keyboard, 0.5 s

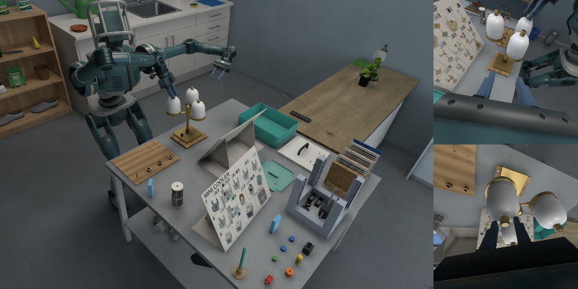R -174 881 1488, 42 90 -9, 21 0 98, 33. L 59 883 1738, -45 57 -69, -84 0 55, 45. Base. Camera 1193, 5 63 77, 100 -8 0

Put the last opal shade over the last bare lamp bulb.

R> a28 r35 s12 z12
